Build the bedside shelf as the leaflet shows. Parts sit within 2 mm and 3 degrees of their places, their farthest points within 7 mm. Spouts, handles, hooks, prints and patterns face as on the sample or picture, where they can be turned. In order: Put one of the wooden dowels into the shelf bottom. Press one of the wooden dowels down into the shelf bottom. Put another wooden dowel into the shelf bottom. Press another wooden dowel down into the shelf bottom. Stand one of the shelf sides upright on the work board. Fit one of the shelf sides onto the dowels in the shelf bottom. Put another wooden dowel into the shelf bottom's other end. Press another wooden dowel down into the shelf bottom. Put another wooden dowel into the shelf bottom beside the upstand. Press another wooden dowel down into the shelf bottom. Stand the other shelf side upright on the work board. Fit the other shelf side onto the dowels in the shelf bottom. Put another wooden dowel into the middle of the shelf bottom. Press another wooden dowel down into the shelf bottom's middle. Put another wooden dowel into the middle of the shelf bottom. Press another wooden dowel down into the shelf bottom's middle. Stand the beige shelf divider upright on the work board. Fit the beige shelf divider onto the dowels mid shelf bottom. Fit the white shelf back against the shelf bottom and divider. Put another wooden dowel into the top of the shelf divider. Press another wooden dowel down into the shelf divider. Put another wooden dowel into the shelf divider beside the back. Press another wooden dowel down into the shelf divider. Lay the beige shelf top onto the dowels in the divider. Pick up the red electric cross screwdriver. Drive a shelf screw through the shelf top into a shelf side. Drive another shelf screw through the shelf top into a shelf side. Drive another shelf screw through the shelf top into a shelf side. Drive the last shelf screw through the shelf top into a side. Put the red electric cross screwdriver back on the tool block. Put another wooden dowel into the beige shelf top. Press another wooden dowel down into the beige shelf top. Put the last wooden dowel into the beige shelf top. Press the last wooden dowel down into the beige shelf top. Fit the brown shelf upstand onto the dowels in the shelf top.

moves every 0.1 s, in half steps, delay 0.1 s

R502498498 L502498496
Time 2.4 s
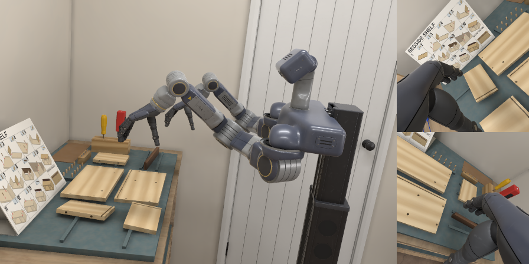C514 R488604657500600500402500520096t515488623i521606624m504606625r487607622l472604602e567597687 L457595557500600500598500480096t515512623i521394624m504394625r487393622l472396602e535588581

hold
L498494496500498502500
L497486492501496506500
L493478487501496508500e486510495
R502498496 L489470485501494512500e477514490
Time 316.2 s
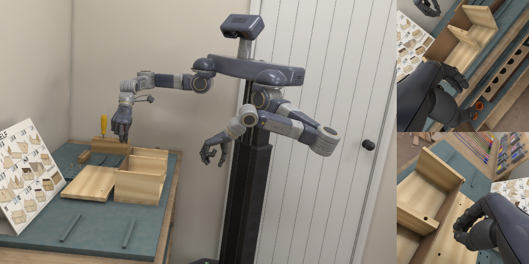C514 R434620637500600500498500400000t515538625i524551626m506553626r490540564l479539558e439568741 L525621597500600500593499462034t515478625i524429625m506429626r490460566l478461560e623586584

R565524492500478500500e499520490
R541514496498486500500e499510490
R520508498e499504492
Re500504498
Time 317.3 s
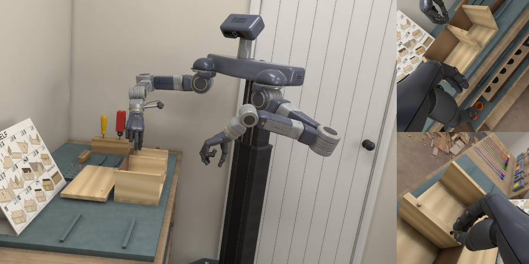C514 R446625635500600500513500401000t515538625i524551626m506553626r490540564l479539558e439572739 L525622596500600500593499462034t515478625i524429625m506429626r490460566l478461560e623586584

hold
R502500502
hold
R502502500504500500500
R502504498508500501500
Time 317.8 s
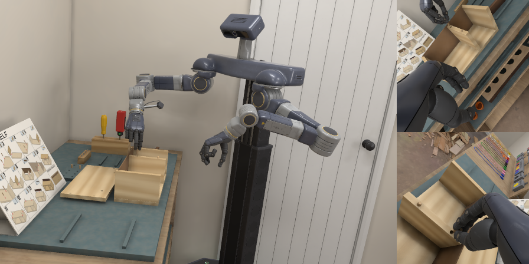C514 R446626635500600500513500401000t515538625i524551626m506553626r490540564l479539558e439572739 L525622596500600500593499462034t515478625i524429625m506429626r490460566l478461560e623586584

R502510498510500501500
R502514498508500501500
R502514500506500501500
R502512502
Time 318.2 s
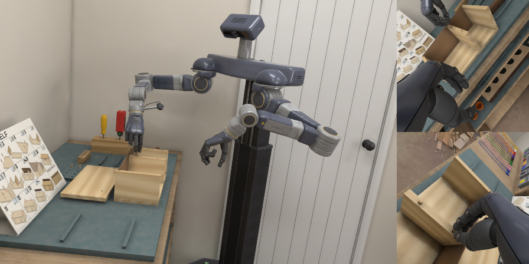C514 R446628635499600506513506401000t515538625i524551626m506553626r490540564l479539558e438570735 L525622596500600500593499462034t515478625i524429625m506429626r490460566l478461560e623586584

hold
hold
R502502504
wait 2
Rt500501499i500499499m500499499
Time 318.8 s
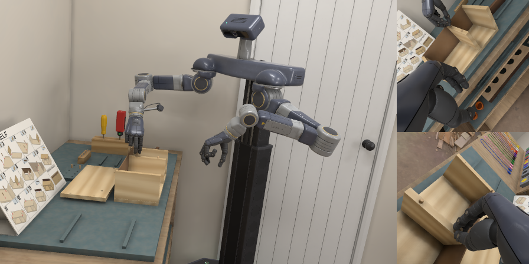C514 R446629635499600507513507401000t515538625i524550626m506552626r490540564l479539558e438571734 L525622596500600500593499462034t515478625i524429625m506429626r490460566l478461560e623586584

R502500502t500497500i500505501m500504500r500500501l500500501
Rt500493500i502514502m500510500r500500502l500500502
Rt500491500i500513500m500511500
Ri500510499m500509500
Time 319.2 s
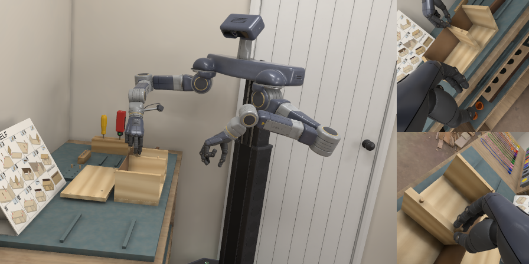C514 R446630635499600507513507401009t515534624i525559627m506559625r490540565l478539559e438571734 L525622596500600500593499462034t515478625i524429625m506429626r490460566l478461560e623586584

Ri499504498m500504500
Rt500499500
hold
R500498502
hold
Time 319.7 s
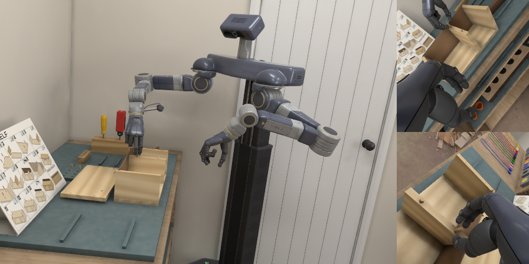C514 R446629635499600507513507401020t515529624i524565625m506565625r490540566l478539559e438571734 L525622596500600500593499462034t515478625i524429625m506429626r490460566l478461560e623586584

hold
R502496502
R502488502
R502478502
R497476508496500500500
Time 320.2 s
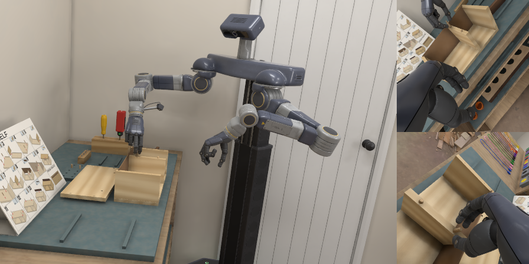C514 R446628635499600507513507401020t515529624i524565625m506565625r490540566l478539559e438571734 L525622596500600500593499462034t515478625i524429625m506429626r490460566l478461560e623586584

R492480517492500499500e506496525
R490488521490500499500
R490496519492500499500
R495500514
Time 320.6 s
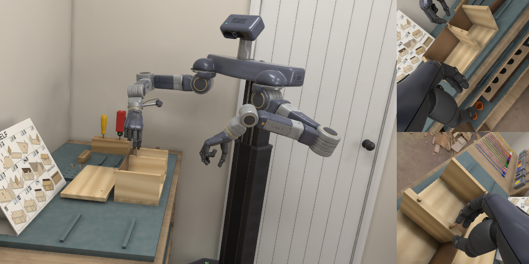C514 R444624638500600502513502401020t515529624i524565625m506565625r490540566l478539559e439570739 L525621596500600500593500462034t515478625i524429625m506429626r490460566l478461560e623587584

R497500506498500500500
hold
hold
hold
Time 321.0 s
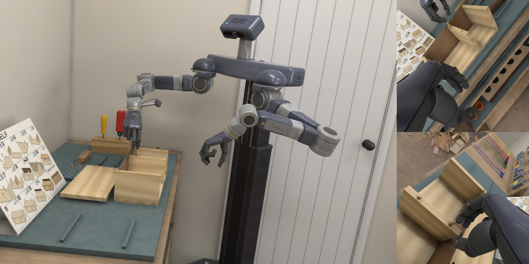C514 R444624639500600500513500401020t515529624i524565625m506565625r490540566l478539559e440571742 L525622596500600500593499462034t515478625i524429625m506429626r490460566l478461560e623586584

R502504502
R504516502
R504524502
R502528502i500500501
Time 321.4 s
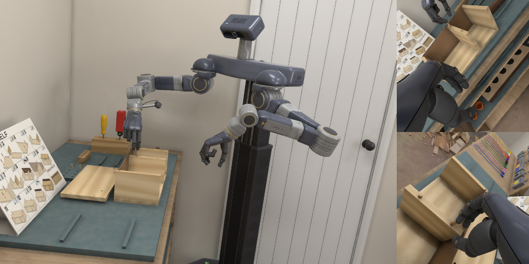C514 R444627639500600500513500401020t515529624i523564625m506565625r490540566l478539559e440572742 L525621597500600500593499462034t515478625i524429625m506429626r490460566l478461560e623587584

R502532504
R500530504
R499526506
R499522506
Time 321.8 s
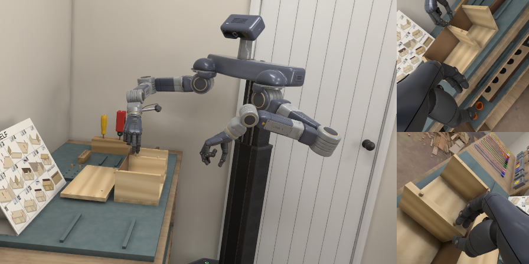C514 R444630638500600499513499401019t515529624i523562625m506565625r490540566l478539559e440575742 L525621597500600500593500462034t515478625i524429625m506429626r490460566l478461560e623586584

R499522508i501504502
R499522508i501505502
R499524508
Ri502506502
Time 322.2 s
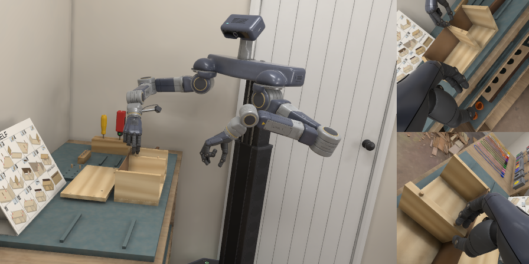C514 R444630638500600498513498401018t515529624i523561624m506565625r490540566l478539559e440576742 L525622597500600500593500462034t515478625i524429625m506429626r490460566l478461560e623587584

Ri502507502
R499526508i502508502
Ri502509503
hold
Ri502510503
Ri502511503
Ri502512503
R500504502502500500500i501512503
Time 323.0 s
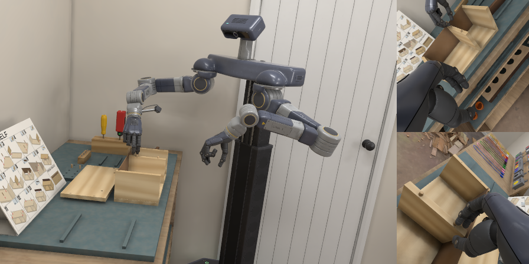C514 R444630638500600498513497401018t515529624i524561624m506565625r490540566l478539559e440577742 L525621597500600499593500462034t515478625i524429625m506429626r490460566l478461560e623587584

R499510506504500500500i501513503
R501504506506500501500
R503478506i500498500
R504456504i499494499
